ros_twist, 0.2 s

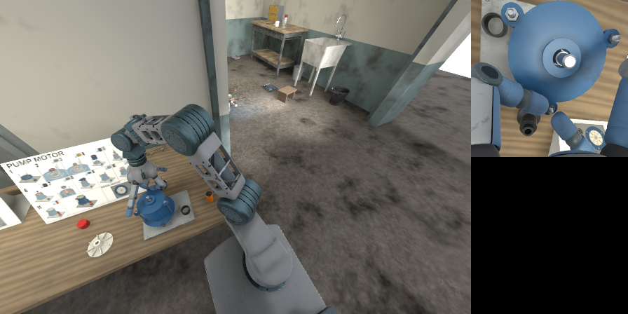R 477 331 134, -16 11 -98, 54 84 1, 12, tips 0 -15 127, 125 0 138, 0 16 128, -124 0 138. Base. Camera 13 132 733, 62 -27 -74, -39 -92 0

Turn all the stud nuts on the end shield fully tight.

twist: {linear: {x: -0.002, y: -0.005, z: -0.001}, angular: {x: 0.05, y: -0.05, z: 0.97}}
gripper: {position: 0.011}
thumb: {thumb_x: 0.000, thumb_y: 0.000, thumb_z: 0.000}
index: {index_x: 0.000, index_y: 0.000, index_z: 0.000}
middle: {middle_x: 0.000, middle_y: 0.000, middle_z: 0.000}
ring: {ring_x: 0.000, ring_y: 0.000, ring_z: 0.000}
cmd_vel: {linear: {x: 0.000, y: 0.000}, angular: {z: 0.00}}
